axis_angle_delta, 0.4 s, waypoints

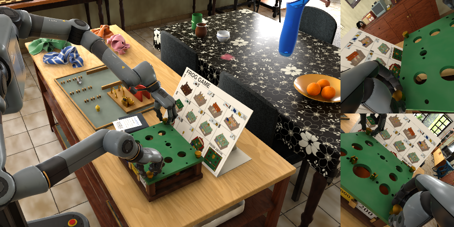R 495 -294 132, -1 0 -100, 96 30 -1, 18, tips 16 30 123, 25 63 124, 6 65 124, -13 42 57. L 633 -9 131, 0 1 -100, -70 71 1, 17, tips 17 -30 123, 25 -65 124, 6 -64 124, -14 -42 57. Base. Camera 326 -1125 983, 23 78 -58, 96 -29 -1

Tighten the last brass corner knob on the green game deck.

right position: 0.0 0.0 0.0; rotation: -0.02 -0.01 -1.00 30.2; gripper: 0.2; thumb: 0.2 1.6 -0.5; index: -0.1 -0.8 -0.2; middle: 0.0 -0.9 -0.3; ring: 0.0 0.1 -0.1
left position: 0.1 0.3 0.1; rotation: 0.00 0.01 -1.00 31.6; gripper: 0.2; thumb: 0.2 -2.3 -0.8; index: -0.1 1.4 -0.4; middle: 0.0 1.2 -0.5; ring: 0.0 0.1 0.0
base: 0.0 0.0 0.0
